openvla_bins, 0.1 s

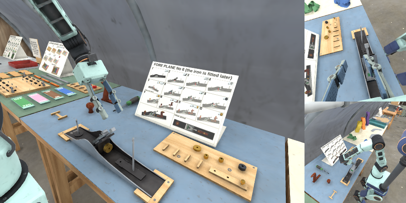R -147 29 580, 48 88 -3, -59 29 -76, 54. Base. Camera 423, 4 -91 -41

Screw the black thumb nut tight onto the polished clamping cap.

144 132 121 133 126 134 99 128 128 128
